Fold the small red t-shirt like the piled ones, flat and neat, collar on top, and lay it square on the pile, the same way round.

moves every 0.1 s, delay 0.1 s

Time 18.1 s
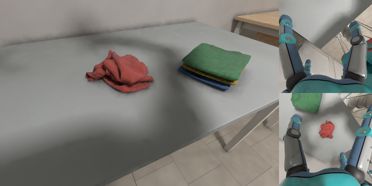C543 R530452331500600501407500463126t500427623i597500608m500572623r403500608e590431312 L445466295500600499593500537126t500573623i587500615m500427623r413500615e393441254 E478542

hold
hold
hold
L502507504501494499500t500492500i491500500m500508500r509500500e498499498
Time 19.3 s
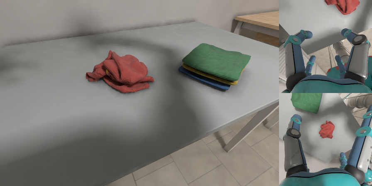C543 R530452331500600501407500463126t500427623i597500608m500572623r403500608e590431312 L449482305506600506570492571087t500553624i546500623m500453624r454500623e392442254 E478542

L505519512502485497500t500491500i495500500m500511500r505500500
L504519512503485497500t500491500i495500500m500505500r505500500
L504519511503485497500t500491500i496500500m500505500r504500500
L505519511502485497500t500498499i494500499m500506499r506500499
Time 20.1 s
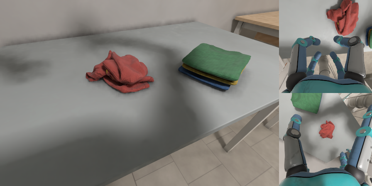C543 R530452331500600501407500463126t500427623i597500608m500572623r403500608e590431312 L452499316509598515534483593045t500534622i525500620m500475621r475500620e394451259 E478542

L504519511503485497500t500502501m500491502
L505519511503485498500i510500502r490500502
L505520511502485498500
L505520512502485497500
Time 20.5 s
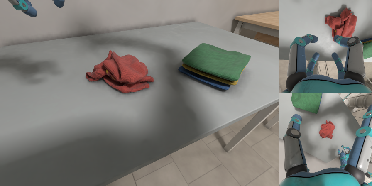C543 R530452331500600501407500463126t500427623i597500608m500572623r403500608e590431312 L454508321509598520512479597054t500534623i533500623m500467623r467500623e396456261 E478542

L505519512502485497500
L504519512502485497500
L505519511502485497500
L505519511502485498500
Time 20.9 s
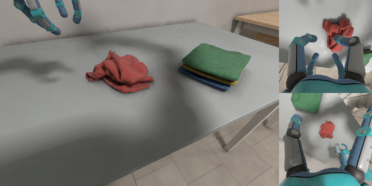C543 R530452331500600501407500463126t500427623i597500608m500572623r403500608e590431312 L456517327509597524489477597056t500535623i535500623m500466623r465500623e400462263 E478542

L505519512502485498500
L505519512503486497500
L504519511503486497500
L504519511502485497500
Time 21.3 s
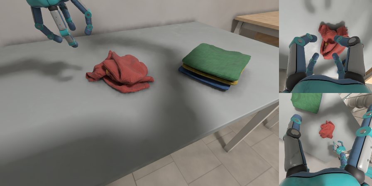C543 R530452331500600501407500463126t500427623i597500608m500572623r403500608e590431312 L458527333506595530464474590056t500535623i535500623m500465623r465500623e404467266 E478542

L505519512502485497500
L505519512502485498500
L505518510502486498500
L503511506502491499500
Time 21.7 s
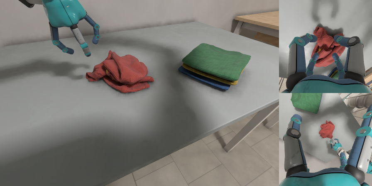C543 R530452331500600501407500463126t500427623i597500608m500572623r403500608e590431312 L460535338503594533446474580056t500535623i535500623m500465623r465500623e409473268 E478542

hold
hold
hold
hold
hold
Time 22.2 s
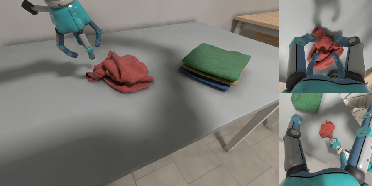C543 R530452331500600501407500463126t500427623i597500608m500572623r403500608e590431312 L460538340501594534440473575056t500535623i535500623m500465623r465500623e412475269 E478542

L501497499
hold
hold
L500498499
hold
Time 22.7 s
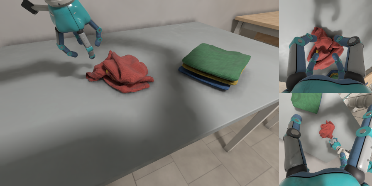C543 R530452331500600501407500463126t500427623i597500608m500572623r403500608e590431312 L460538340501594534440473575056t500535623i535500623m500465623r465500623e412475269 E478542

L500500499t500496500i496500500m500504500r504500500
L501508500t500496499i494500499m500506499r506500499
L502517502t500487496i481500494m500519494r519500494
L502521503t500497500i495500499m500505499r505500499
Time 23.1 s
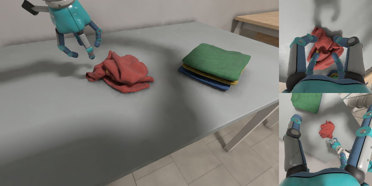C543 R530452331500600501407500463126t500427623i597500608m500572623r403500608e590431312 L460539340501594534440473575050t500532623i532500623m500468623r468500623e412476269 E478542

L501520503t500491498i487500496m500513496r513500496
L501518503t500505502i508500503m500492503r492500503
L501517503m500491503
L501516504
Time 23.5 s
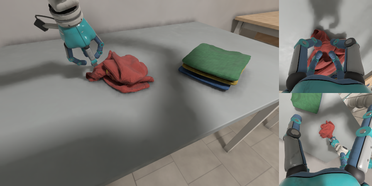C543 R530452331500600501407500463126t500427623i597500608m500572623r403500608e590431312 L461549342501594534440474575032t500524621i521500620m500479620r479500620e416481269 E478542

L501515504
L501514504
L501513504
L500512504
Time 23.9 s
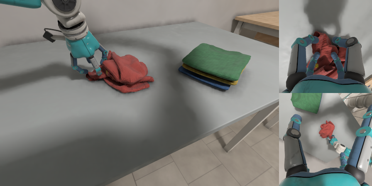C543 R530452331500600501407500463126t500427623i597500608m500572623r403500608e590431312 L461556344501594534440474575047t500530623i530500623m500470623r470500623e420486269 E478542

L500511504
L500506502
hold
L500501500500500500500
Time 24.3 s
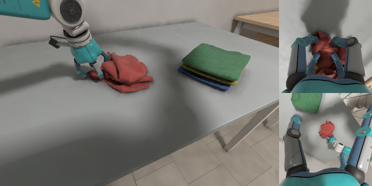C543 R530452331500600501407500463126t500427623i597500608m500572623r403500608e590431312 L461560346502594534440474575046t500531623i530500623m500471622r470500623e423489269 E478542

Lm500497501r499500500
Lm500496501
Lt500496500i496500500m500501501r504500500
Li495500500m500503501
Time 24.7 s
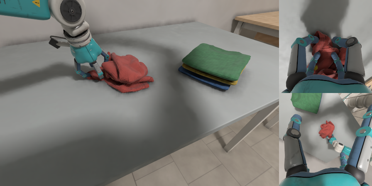C543 R530452331500600501407500463126t500427623i597500608m500572623r403500608e590431312 L461560346502594534440474575046t500531623i530500623m500472622r469500623e423489269 E478542

Lt500496500i495500500r505500500
Lt500496500i495500500m500503501r505500500
Lt500496500i495500500m500503501r505500500
Lt500496500i495500500m500503501r505500500
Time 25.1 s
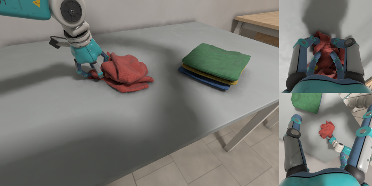C543 R530452331500600501407500463126t500427623i597500608m500572623r403500608e590431312 L461560346502594534440474575037t500526623i526500623m500475622r474500623e423489269 E478542

Lt500496500i494500500m500503501r505500500
Lt500496501i494500500m500504501r505500500
Lt500496500i494500499m500504500r506500499
Lt500495500i493500499m500505500r506500499
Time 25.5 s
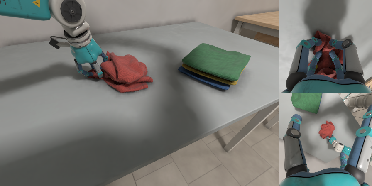C543 R530452331500600501407500463126t500427623i597500608m500572623r403500608e590431312 L461560346502594534440474575028t500521623i521500624m500479623r478500624e423489269 E478542

Lt500494500m500505500r506500500
Li495500500r505500500
Lt500495500i495500500m500505500r506500500
Lt500495500i494500500m500505500r507500499
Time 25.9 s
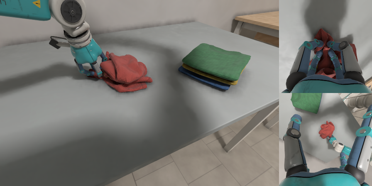C543 R530452331500600501407500463126t500427623i597500608m500572623r403500608e590431312 L461560346502594534440474575018t500514623i516500623m500483623r483500624e423489269 E478542

Lt500495500i493500499m500506500r507500499
Lt500494500i493500499m500506500r508500499
Lt500494500i492500499m500507499r508500499
Lt500494499i491500498m500503498r509500498
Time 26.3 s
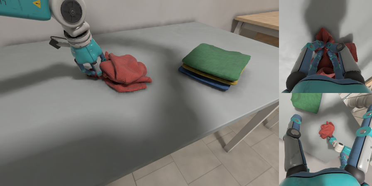C543 R530452331500600501407500463126t500427623i597500608m500572623r403500608e590431312 L461560346502594534440474575011t500510624i512500625m500485624r486500625e423489269 E478542

Lt500492499i491500499r505500498
Lt500495498i492500497m500506498r507500497
Lt500485491i477500486m500522489r523500487
Lt500475481i463500470m500535476r537500472
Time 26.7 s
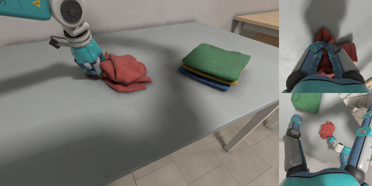C543 R530452331500600501407500463126t500427623i597500608m500572623r403500608e590431312 L461560346502594534440474575007t500507626i511500627m500486624r487500626e423489269 E478542

Lt500469474i457500458m500540464r543500460
Li458500459
Lm500538466r542500461
hold
hold
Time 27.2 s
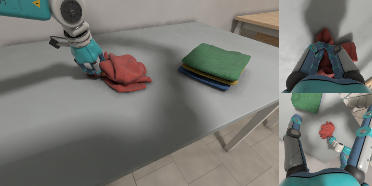C543 R530452331500600501407500463126t500427623i597500608m500572623r403500608e590431312 L461560346502594535440473575001t500505624i509500625m500490623r490500625e423489269 E478542

hold
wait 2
L499490496
L498480492
R500498499 L497474491
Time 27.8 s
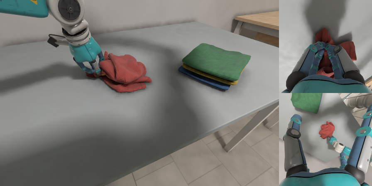C543 R530452331500600501407500463126t500427623i597500608m500572623r403500608e590431312 L461558345502594534440474575001t500505624i509500625m500490623r490500625e422488269 E478542

L498474492
L498474492
L498474492e487481499
L498474491
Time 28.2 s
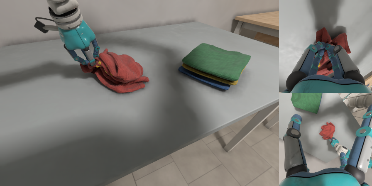C543 R530452331500600501407500463126t500427623i597500608m500572623r403500608e590431312 L460549342502594534440473575001t500505624i509500625m500490623r490500625e415481269 E478542

L498474491t500471476
L498474492
L498474492i459500460
L498474491
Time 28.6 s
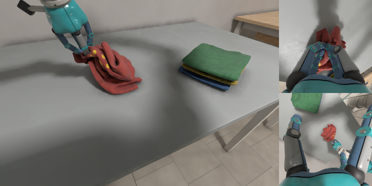C543 R529452331500600501407500463126t500427623i597500608m500572623r403500608e590431312 L459537338502594534440474575000t500504624i508500625m500491623r490500625e410474268 E478542

L498476492
L499485495
hold
hold
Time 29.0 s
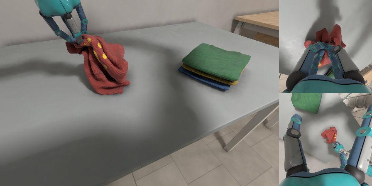C543 R530452331500600501407500463126t500427623i597500608m500572623r403500608e590431312 L458529336502594534440474575000t500504624i508500625m500491623r490500625e407469267 E478542

L500498499
hold
hold
hold
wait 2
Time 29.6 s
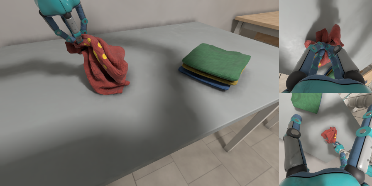C543 R530452331500600501407500463126t500427623i597500608m500572623r403500608e590431312 L458529336502594534440474575000t500504624i508500625m500490623r490500625e406469267 E478542

hold
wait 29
L500497499
L499485497502500499500
L497473495505500498500
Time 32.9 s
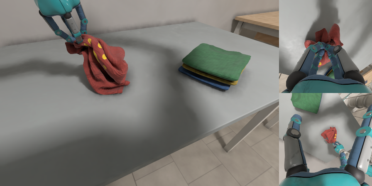C543 R530452331500600501407500463126t500427623i597500608m500572623r403500608e590431312 L458529336502594534440474575000t500504623i508500625m500490623r490500625e406468267 E478542

L496467494506500498500
L497466494506501498500
L497466494506501498500
L496467494506500498500
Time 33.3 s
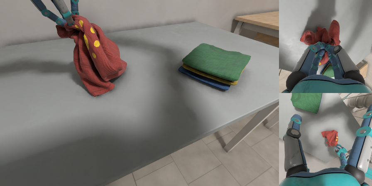C543 R529452331500600501407500463126t500427623i597500608m500572623r403500608e590431312 L457518334504591541439470573000t500504623i508500625m500490623r490500625e401462264 E478542

L496466494506500498500
L497467494506500498500
L497467494506501498500
L496467494506501498500
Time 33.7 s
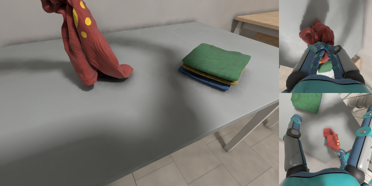C543 R530452331500600501407500463126t500427623i597500608m500572623r403500608e590431312 L455503332507587549438465570000t500504623i508500625m500490623r490500625e395456260 E478542

L496467494506500498500
L497467494506500498500e491484489
L497467494506500498500
L496467494506500498500
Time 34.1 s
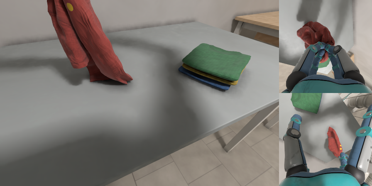C543 R530452331500600501407500463126t500427623i597500608m500572623r403500608e590431312 L454489330510582557438460568000t500504623i508500625m500490623r490500625e391450256 E478542

L496467494507501498500
L497467494507501498500
L497466494506500498500
L497467494506500498500
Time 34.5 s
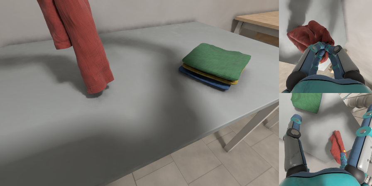C543 R529452331500600501407500463126t500427623i597500608m500572623r403500608e590431312 L452475328513575564437456564000t500504623i508500625m500490623r490500625e387445251 E478542

L496467494506500498500
L496467494506500498500
L496467494506501498500
L496467495506501498500e495488489
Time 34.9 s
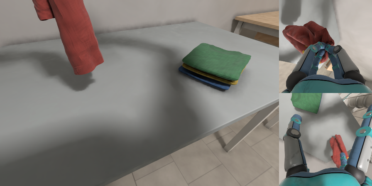C543 R529452331500600501407500463126t500427623i597500608m500572623r403500608e590431312 L450463326514570570436453560000t500504623i508500625m500490623r490500625e385440247 E478542

L497467494506500498500
L497467494507500498500
L497468494506500498500
L496469495506500498500
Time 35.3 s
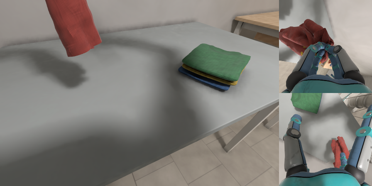C543 R529452331500600501407500463126t500427623i597500608m500572623r403500608e590431312 L449448324517562577435449556000t500504623i508500625m500490623r490500625e383436242 E478542

L498480496
hold
hold
L500499500
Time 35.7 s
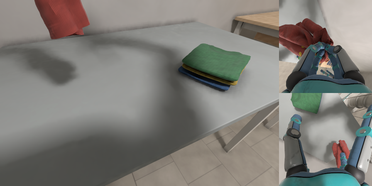C543 R530452331500600501407500463126t500427623i597500608m500572623r403500608e590431312 L448439322518558580434447553000t500503623i507500625m500490623r490500625e383434240 E478542

hold
E504493
E518471
E538439
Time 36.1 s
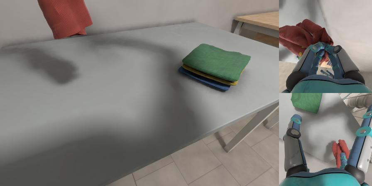C542 R530452331500600501407500463126t500427623i597500608m500572623r403500608e591431312 L448439322518558580434447554000t500503623i507500625m500490623r490500625e383434241 E478542

E558407
E571387
E572385
E562401
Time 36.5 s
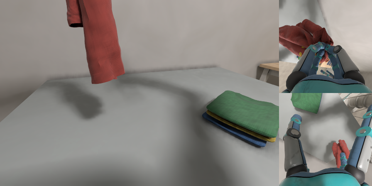C524 R550460321500600501401500483126t500427623i597500608m500572623r403500608e606439290 L468447329534558574446447566000t500503623i507500625m500490623r490500625e388441263 E490523

E542433
hold
hold
hold
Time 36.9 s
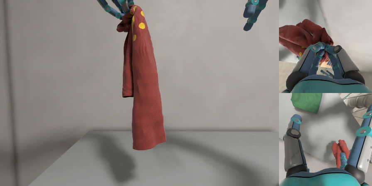C504 R570468308500600501400500505126t500427623i597500608m500572623r403500608e617447266 L492455334550558565462447576000t500503623i507500625m500490623r490500625e398449287 E502503

hold
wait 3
Ri498500502r502500502
Ri492500507r508500507
Ri483500511r517500511
